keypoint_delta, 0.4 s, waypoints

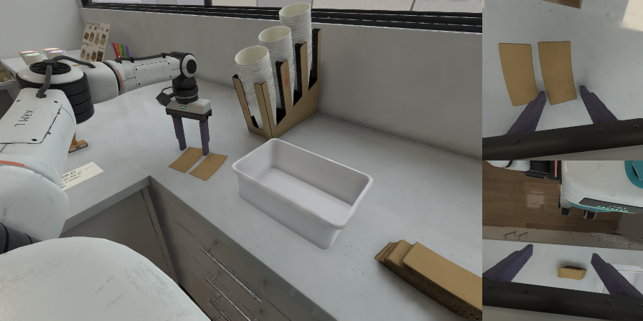R 240 55 -39, 0 100 0, -71 0 71, 128. L -153 401 625, 0 100 0, -93 0 36, 75. Base. Head 45 36. Camera 413, 0 58 81, 100 0 0

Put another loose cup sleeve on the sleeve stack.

R500500500 L495503487494500501502500498 B500500500
